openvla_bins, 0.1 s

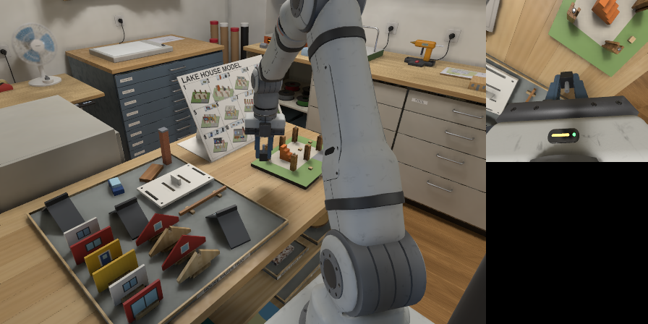R 61 -25 978, -1 85 52, 100 2 -3, 23. Base. Camera 585, 1 -85 -52

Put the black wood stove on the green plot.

139 119 139 128 138 134 1 128 128 128
